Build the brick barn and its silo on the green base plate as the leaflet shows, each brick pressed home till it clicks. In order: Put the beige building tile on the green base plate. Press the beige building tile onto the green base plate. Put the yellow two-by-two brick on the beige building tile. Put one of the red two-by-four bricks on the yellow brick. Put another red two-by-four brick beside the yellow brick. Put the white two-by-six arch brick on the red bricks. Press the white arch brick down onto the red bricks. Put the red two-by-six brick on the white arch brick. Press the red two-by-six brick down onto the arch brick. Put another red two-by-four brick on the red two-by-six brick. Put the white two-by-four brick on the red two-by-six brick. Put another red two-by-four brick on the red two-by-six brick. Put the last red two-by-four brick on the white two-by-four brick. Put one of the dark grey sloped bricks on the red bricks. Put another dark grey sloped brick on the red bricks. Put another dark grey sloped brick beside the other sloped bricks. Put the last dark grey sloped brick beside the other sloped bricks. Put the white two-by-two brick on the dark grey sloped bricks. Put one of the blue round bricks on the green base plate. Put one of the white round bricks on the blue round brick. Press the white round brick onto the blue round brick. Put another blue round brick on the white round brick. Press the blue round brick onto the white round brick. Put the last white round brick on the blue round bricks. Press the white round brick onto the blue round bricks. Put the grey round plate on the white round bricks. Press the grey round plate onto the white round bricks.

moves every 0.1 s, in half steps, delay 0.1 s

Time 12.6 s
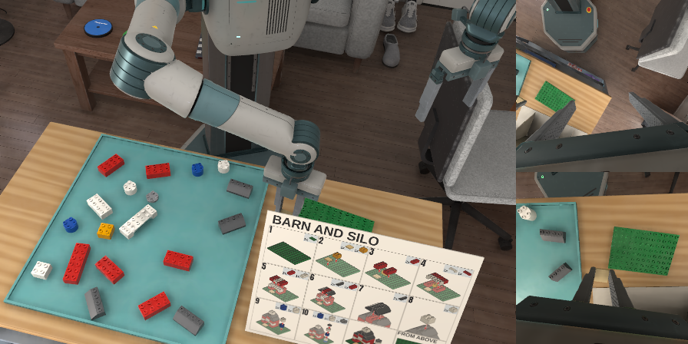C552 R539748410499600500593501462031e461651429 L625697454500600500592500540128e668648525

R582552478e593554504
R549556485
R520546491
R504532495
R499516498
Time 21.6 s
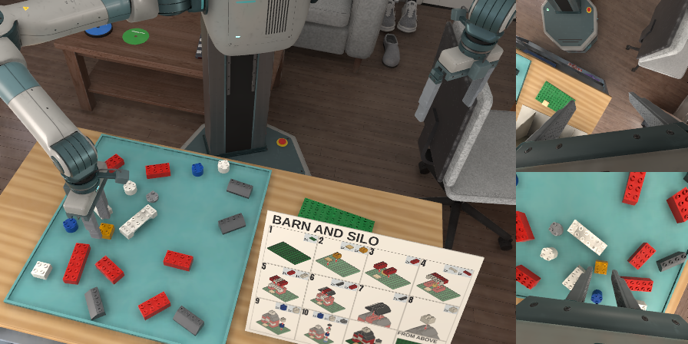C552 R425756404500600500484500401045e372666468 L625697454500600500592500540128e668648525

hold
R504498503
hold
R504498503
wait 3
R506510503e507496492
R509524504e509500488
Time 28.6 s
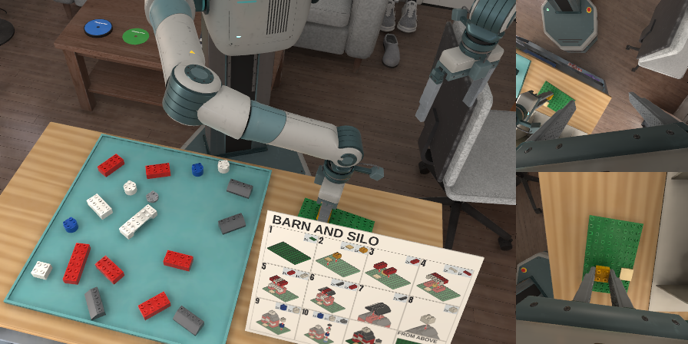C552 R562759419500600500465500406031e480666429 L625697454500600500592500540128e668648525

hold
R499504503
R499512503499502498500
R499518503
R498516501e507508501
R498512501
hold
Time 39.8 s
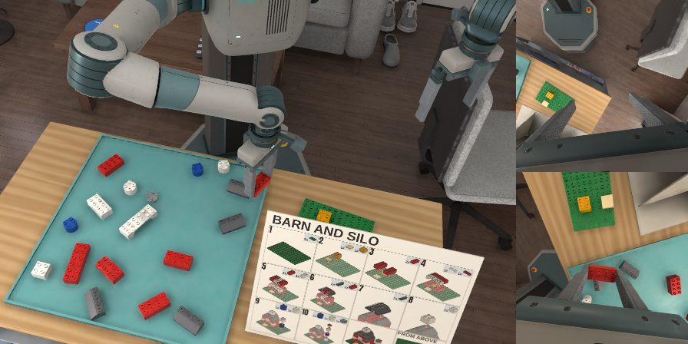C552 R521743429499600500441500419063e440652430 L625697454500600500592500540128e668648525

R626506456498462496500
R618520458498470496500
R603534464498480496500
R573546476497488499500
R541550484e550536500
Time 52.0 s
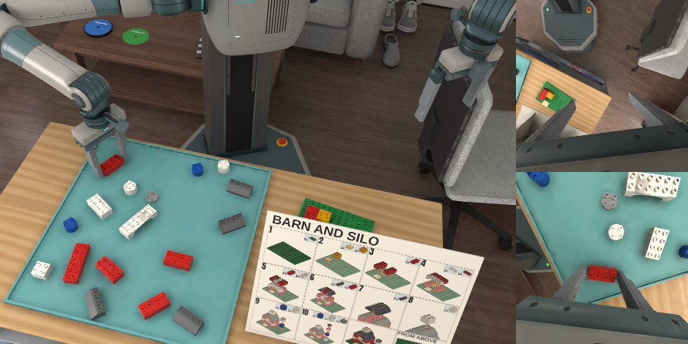C552 R420762456500600500434500425062e353680506 L625697454500600500592500540128e668648525

R498498501500500500490
R499498503500500500490
R499498503500500500490
hold
hold
hold
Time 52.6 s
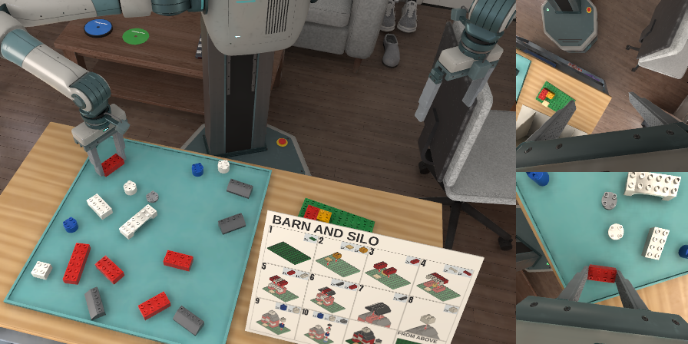C552 R420762456500600500434500425063e353680506 L625697454500600500592500540128e668648525

hold
R501486502
R504470503
R519446497
R538430491498498501500
R571428480500496500500
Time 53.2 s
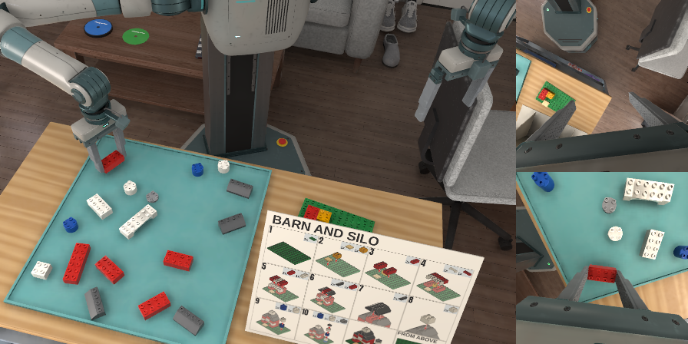C552 R421757456500600500434500425063e353680506 L625697454500600500592500540128e668648525

R601440472500494500500
R620458466500492500500e563436352
R630472463500492500500
R632480462499490498500
R633486464499490498500
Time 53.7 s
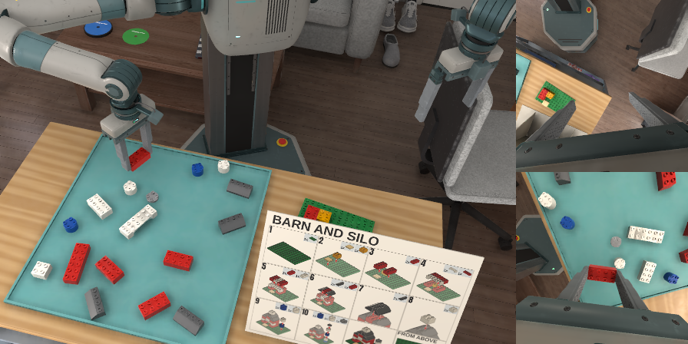C552 R443747449499600500438499422063e363670481 L625697454501600500592500540128e668648525

R635490463499490498500e615452364
R635494463501490497500e621458375
R636494462501490497500e627462385
R636492462499490498500
R635492463499490498500
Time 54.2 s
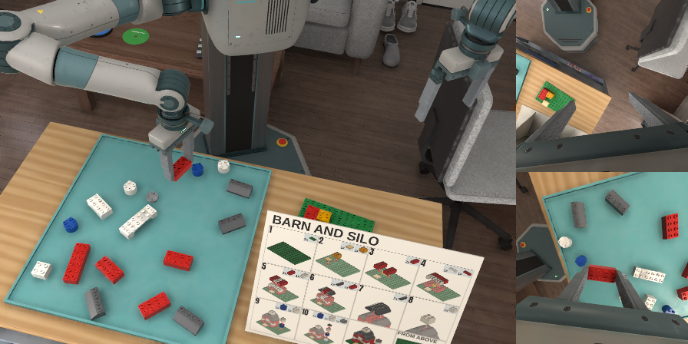C552 R471745441499600501444500417063e387659453 L625697454500600500592500540128e668648525

R633494464499490498500
R634494461499488498500e628486430
R634494461499488498500e635490438
R634492461499490498500e635492447
R634492461499490498500e628496455
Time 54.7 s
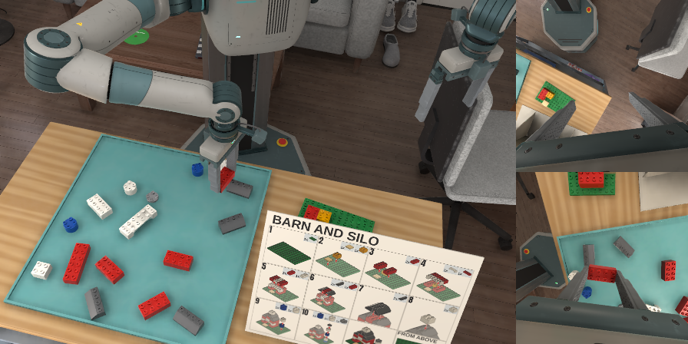C552 R499744433499600501451500413063e415655437 L625697454500600500592500540128e668648525

R632492462498490496500e630500463
R632494462498490496500
R632494462499490498500
R632494462497490499500
R634494461497490499500
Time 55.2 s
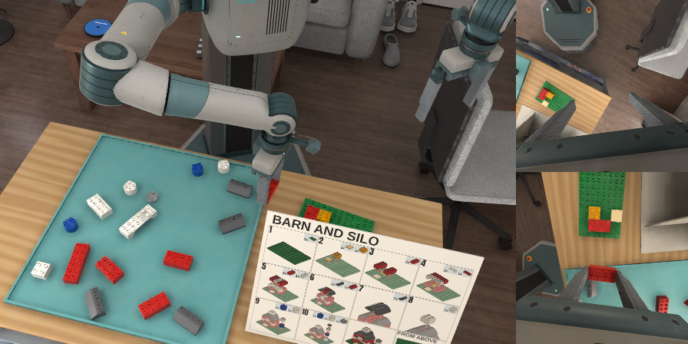C552 R527743425499600501457501410063e442655429 L625697454500600500592500540128e668648525

R632496462497490499500
R631502460499490498500
R629508461498492496500
R620524464
R604536469496496497500
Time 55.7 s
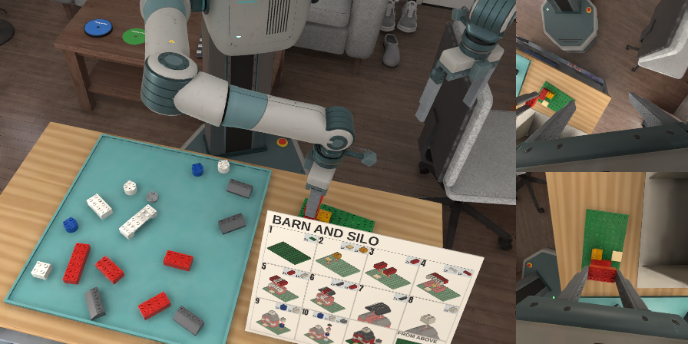C552 R556744417499600501463501407063e470659428 L625697454500600500592500540128e668648525

R572548477497498499500
R541550487
R515542494e528526505
R503528496
R497514499
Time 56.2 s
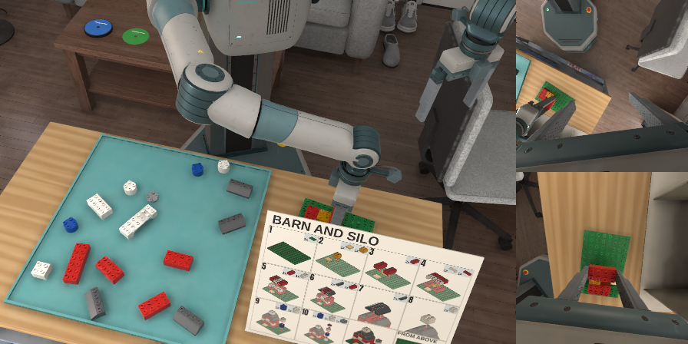C552 R568753413500600500464500407063e486667430 L625697454500600500592500540128e668648525

hold
hold
R496500502
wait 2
R498498501
hold
R500502500
R500508500499500498500
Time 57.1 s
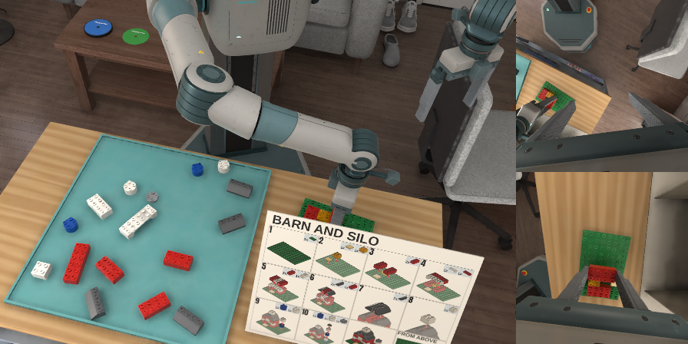C552 R568754413500600500464500407063e487667431 L625697454500600500592500540128e668648525

R500520500
R498528501
R496530502
R496524502
R496518502
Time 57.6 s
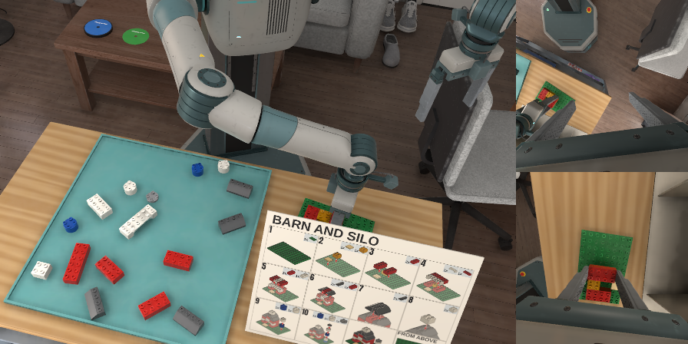C552 R568759413500600500464500407063e487670430 L625697454500600500592500540128e668648525

R498512501
R498508501
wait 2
R498510501
R498516501
R498522501
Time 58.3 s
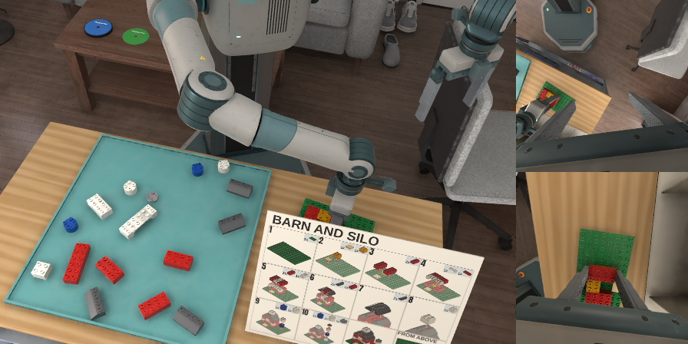C552 R568761413500600500464500407063e487672430 L625697454500600500592500540128e668648525

R498528501
R498528501
hold
R498510501
R498500501
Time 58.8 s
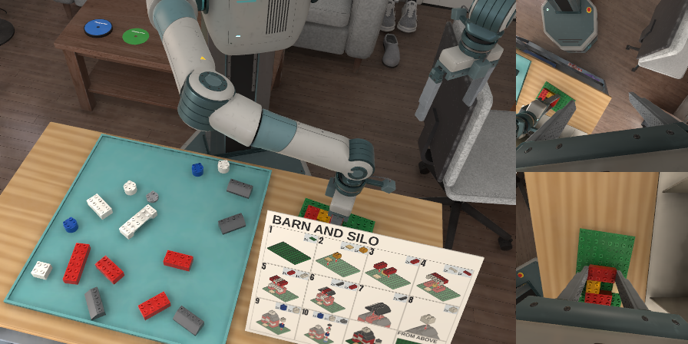C552 R568762413500600499464500407063e487673431 L625697455500600500592500540128e668648525

R498496501
R498494501
hold
hold
R496494502
